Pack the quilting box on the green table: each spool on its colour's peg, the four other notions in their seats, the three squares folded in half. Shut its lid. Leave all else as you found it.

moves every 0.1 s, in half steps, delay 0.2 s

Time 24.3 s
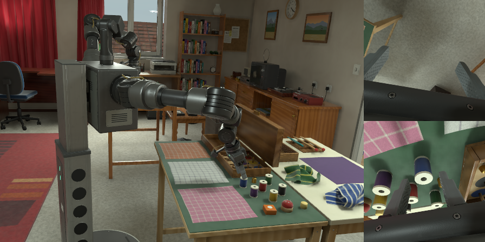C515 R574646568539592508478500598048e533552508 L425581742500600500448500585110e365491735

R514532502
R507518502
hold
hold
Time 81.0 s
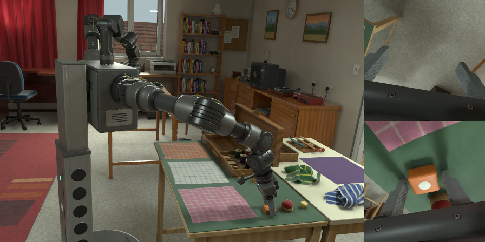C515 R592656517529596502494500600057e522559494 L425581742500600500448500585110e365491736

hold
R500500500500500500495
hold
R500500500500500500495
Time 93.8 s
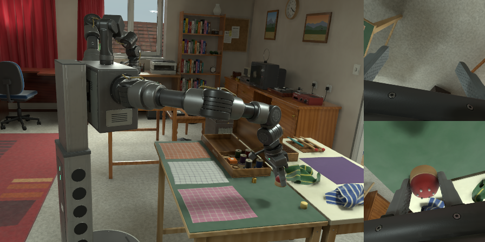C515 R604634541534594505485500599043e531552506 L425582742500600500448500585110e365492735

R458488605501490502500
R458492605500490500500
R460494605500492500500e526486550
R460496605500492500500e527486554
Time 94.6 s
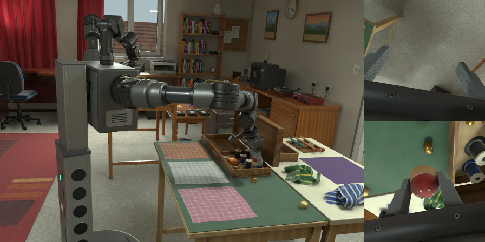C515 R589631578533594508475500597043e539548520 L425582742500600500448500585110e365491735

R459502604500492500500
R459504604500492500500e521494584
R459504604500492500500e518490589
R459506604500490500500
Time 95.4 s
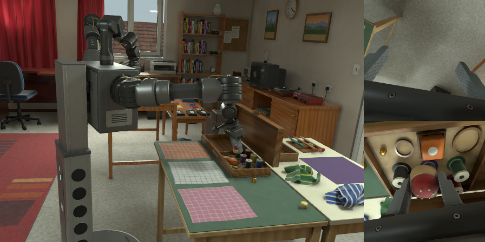C515 R574633618532594512464500593043e547547551 L425581742500600500448500585110e365491735

R467534584e495518588
R479546553
R489552523
R498546501
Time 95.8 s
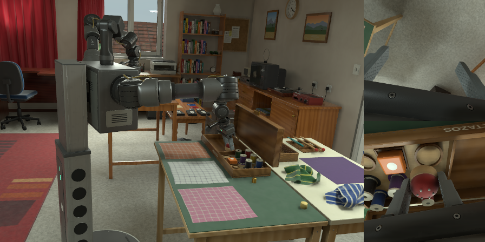C515 R568638635531594512464500593043e547550569 L425581742500600500448500585110e365491735

R500532497
hold
R500504500
hold
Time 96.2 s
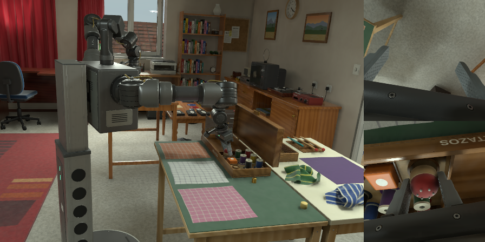C515 R567646636531594512464500593043e547555573 L426581742500600500448500585110e365491736

R500500500
hold
R500502500
R500504500
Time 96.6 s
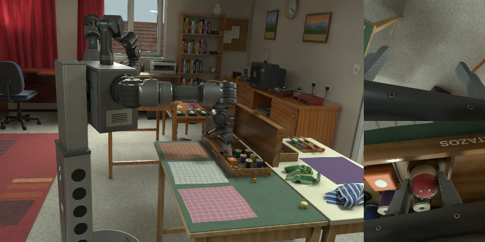C515 R567646636532594512464500593043e547556573 L425581742500600500448500585110e365491736

R498506501
R500508500
R500508500
R500508500
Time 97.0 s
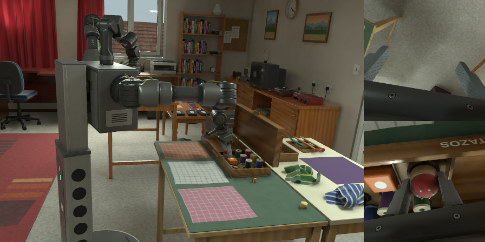C515 R567647637532594512464500593043e547556573 L425581742500600500448500585110e365491736

R500500500
hold
hold
hold
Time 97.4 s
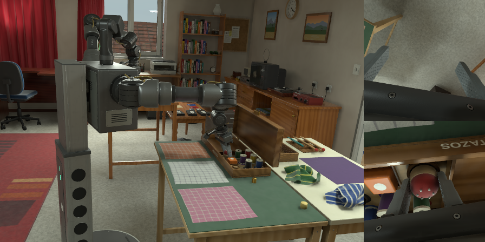C515 R567648637532594512464500593043e547557573 L425581742500600500448500585110e365491736

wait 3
R499500498
R497498500
R497500500
R497504500
R499508498
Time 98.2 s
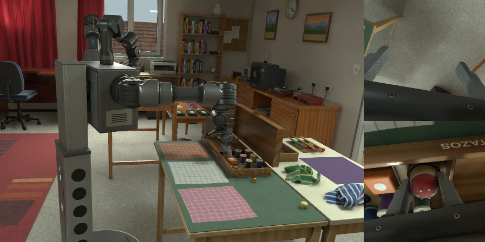C515 R567648636532594512464500593043e547557573 L425581742500600500448500585110e365491736

R500510500
hold
hold
hold
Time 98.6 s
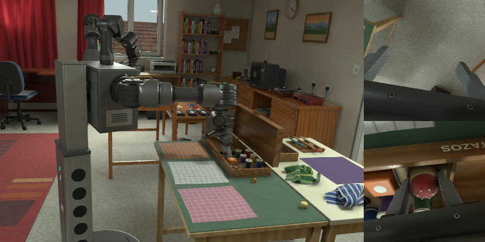C515 R567649636531594512464500593043e547558573 L425581742500600500448500585110e365491736

R500500500500500500510
R500500500500500500505
hold
hold
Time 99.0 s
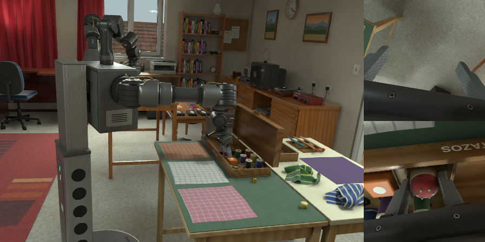C515 R567649636531594512464500593052e547558573 L425581742500600500448500585110e365491736

hold
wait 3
R496486498
R495468496
R492444496
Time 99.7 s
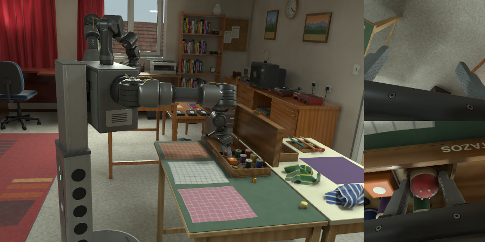C515 R567649636532594512464500593048e547558573 L425581742500600500448500585110e365491736

R491432491
R505430469
R522438442e503456436
R539458415500506500500e503468419
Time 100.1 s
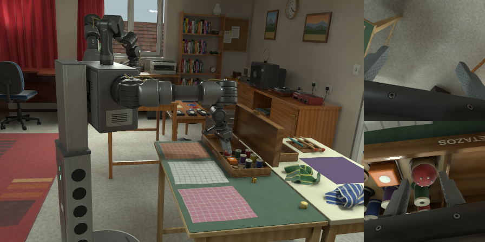C515 R565639635532594512464500593048e547551570 L425581742500600500448500585110e365491736

R549474405500510497500e500480408
R555488398500514497500e497494408
R556494400500516497500e495502415
R559498400500516497500e492506417
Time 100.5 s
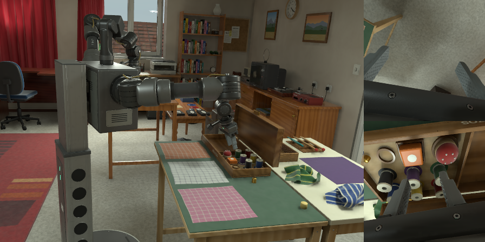C515 R571632622533594511467500594048e547547558 L425581742500600500448500585110e365491736

R559502400499516496500e489504424
R560504399499516496500
R559504400499516496497
R559504400502516496500
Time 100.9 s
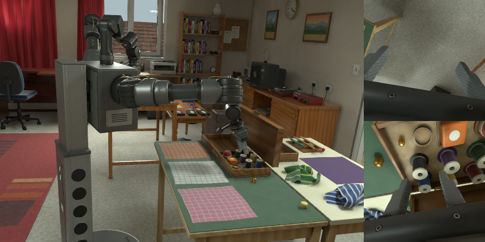C515 R582631603535593508477500597048e546547542 L425581742500600500448500585110e365491736

R559508400502514496500
R559510400500514497500e482508444
R559512400499516496500e484508455
R560512402499516496500e486510461
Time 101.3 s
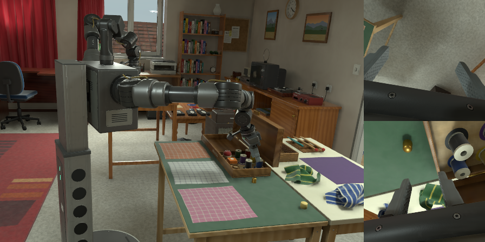C515 R593632584538592505487500599045e543550528 L425581742500600500448500585110e365491736

R558514403499516496500e487514465
R560516402500514497500e489514471
R557518402499514496500e491514477
R560518402499516496500e490514483
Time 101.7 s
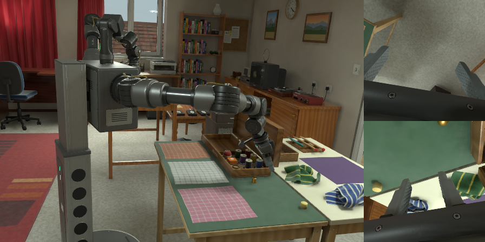C515 R604634566540591501497500600045e540551520 L425581742500600500448500586110e365491736

R559520405501514494500e497518490
R559524408500510497500e500518500
R559530408
R556540417
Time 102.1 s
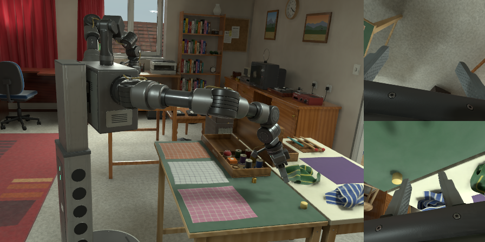C515 R615638547542591497506500600045e538554517 L425581742500600500448500585110e365492735

R553546430
R537554456
R523556481
R512548496
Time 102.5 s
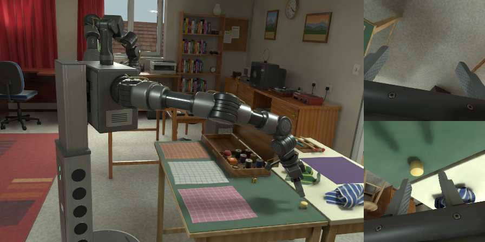C515 R626645531542591496509500600045e540560521 L425581742500600500448500585110e365491736

R507534500
R504518502
hold
hold
